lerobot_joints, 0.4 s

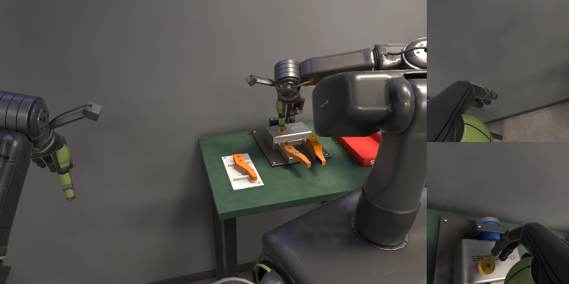R joints 135 36 -125 100 -92 88 -77, 516 -250 100, 0 1 -100, 65 -76 -1, 39, tips 15 20 124, 24 74 125, 7 75 125, -10 41 65, -22 39 59. L joints 102 71 -60 101 84 -98 28, 450 382 183, 0 0 -100, -100 0 0, 96, tips 15 12 123, 21 -106 124, 4 -106 125, -13 -107 122, -28 -104 102. Torso joints 274. Base. Camera -126 307 545, 77 -36 -52, -46 -89 -6
{"right_j1.pos": 135.1, "right_j2.pos": 36.3, "right_j3.pos": -124.9, "right_j4.pos": 100.1, "right_j5.pos": -92.3, "right_j6.pos": 87.9, "right_j7.pos": -76.9, "right_grip.pos": 41, "right_thumb_x.pos": 15.1, "right_thumb_y.pos": 19.8, "right_thumb_z.pos": 123.9, "right_index_x.pos": 23.5, "right_index_y.pos": 73.7, "right_index_z.pos": 125.2, "right_middle_x.pos": 6.6, "right_middle_y.pos": 74.6, "right_middle_z.pos": 125.0, "right_ring_x.pos": -9.6, "right_ring_y.pos": 40.5, "right_ring_z.pos": 64.5, "right_little_x.pos": -21.7, "right_little_y.pos": 39.0, "right_little_z.pos": 59.3, "left_j1.pos": 102.1, "left_j2.pos": 70.9, "left_j3.pos": -59.5, "left_j4.pos": 101.1, "left_j5.pos": 83.6, "left_j6.pos": -98.1, "left_j7.pos": 27.6, "left_grip.pos": 100, "left_thumb_x.pos": 15.1, "left_thumb_y.pos": 12.0, "left_thumb_z.pos": 123.1, "left_index_x.pos": 21.1, "left_index_y.pos": -105.7, "left_index_z.pos": 124.2, "left_middle_x.pos": 4.0, "left_middle_y.pos": -106.2, "left_middle_z.pos": 125.3, "left_ring_x.pos": -12.5, "left_ring_y.pos": -106.9, "left_ring_z.pos": 121.5, "left_little_x.pos": -28.1, "left_little_y.pos": -104.4, "left_little_z.pos": 102.2, "t1.pos": 273.9, "forward.pos": 0.0, "left.pos": 0.0, "turn_left.pos": 0.0}

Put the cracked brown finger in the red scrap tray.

{"right_j1.pos": 134.5, "right_j2.pos": 27.6, "right_j3.pos": -124.4, "right_j4.pos": 96.2, "right_j5.pos": -78.2, "right_j6.pos": 103.8, "right_j7.pos": -46.4, "right_grip.pos": 41, "right_thumb_x.pos": 15.2, "right_thumb_y.pos": 19.8, "right_thumb_z.pos": 123.9, "right_index_x.pos": 23.7, "right_index_y.pos": 74.1, "right_index_z.pos": 125.2, "right_middle_x.pos": 6.3, "right_middle_y.pos": 74.7, "right_middle_z.pos": 125.0, "right_ring_x.pos": -9.6, "right_ring_y.pos": 40.5, "right_ring_z.pos": 66.2, "right_little_x.pos": -21.2, "right_little_y.pos": 38.8, "right_little_z.pos": 58.9, "left_j1.pos": 102.1, "left_j2.pos": 70.9, "left_j3.pos": -59.5, "left_j4.pos": 101.0, "left_j5.pos": 83.5, "left_j6.pos": -98.1, "left_j7.pos": 27.6, "left_grip.pos": 100, "left_thumb_x.pos": 15.1, "left_thumb_y.pos": 12.0, "left_thumb_z.pos": 123.1, "left_index_x.pos": 21.1, "left_index_y.pos": -105.7, "left_index_z.pos": 124.2, "left_middle_x.pos": 4.0, "left_middle_y.pos": -106.2, "left_middle_z.pos": 125.3, "left_ring_x.pos": -12.5, "left_ring_y.pos": -106.9, "left_ring_z.pos": 121.5, "left_little_x.pos": -28.1, "left_little_y.pos": -104.4, "left_little_z.pos": 102.2, "t1.pos": 273.8, "forward.pos": 0.0, "left.pos": 0.0, "turn_left.pos": 0.0}
